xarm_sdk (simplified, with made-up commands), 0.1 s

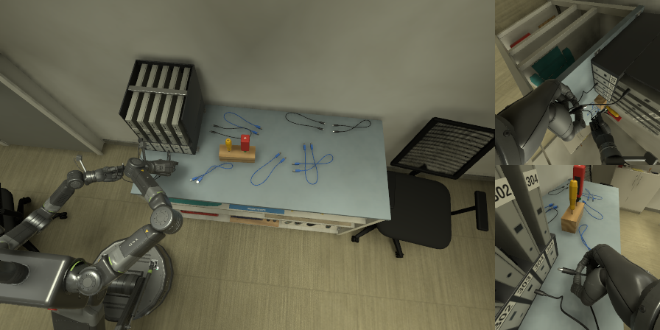R 601 -341 102, 48 6 -88, -1 -100 -7, 0, tips 17 37 106, 19 51 107, 6 45 62, -10 42 56, -22 41 51. L 549 -116 103, 23 -94 27, -38 16 91, 0, tips 19 -35 106, 19 -55 108, 7 -45 62, -10 -43 55, -22 -41 51. Base. Camera 152 -770 1354, 35 3 -93, 10 -99 1
right.set_servo_cartesian([601.2, -341.4, 102.2, -175.3, -28.4, -3.1])
right.set_gripper_position(0)
right.move_thumb(17.2, 37.1, 105.6)
right.move_index(19.3, 51.0, 107.2)
right.move_middle(6.3, 44.9, 62.4)
right.move_ring(-9.7, 42.3, 56.4)
right.move_little(-21.8, 41.4, 51.2)
left.set_servo_cartesian([549.5, -116.3, 103.4, 73.8, -18.6, 19.0])
left.set_gripper_position(0)
left.move_thumb(18.6, -34.8, 106.5)
left.move_index(18.7, -54.7, 108.0)
left.move_middle(6.5, -44.7, 62.5)
left.move_ring(-10.1, -43.4, 55.4)
left.move_little(-22.0, -41.5, 50.7)
base.move(0.0, 0.0, 0.0)

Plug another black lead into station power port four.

right.set_servo_cartesian([615.1, -346.9, 59.7, -174.2, -28.0, -8.3])
right.move_thumb(19.2, 48.1, 100.5)
right.move_index(22.0, 40.1, 100.3)
right.move_ring(-9.9, 41.6, 56.6)
right.move_little(-21.5, 41.5, 51.2)
left.set_servo_cartesian([549.2, -116.3, 104.0, 73.7, -18.7, 19.0])
left.set_gripper_position(3)
left.move_thumb(19.4, -41.4, 103.6)
left.move_index(20.1, -48.1, 104.2)
left.move_ring(-10.2, -43.6, 55.3)
left.move_little(-21.6, -41.5, 50.7)
base.move(0.0, -0.1, 0.0)
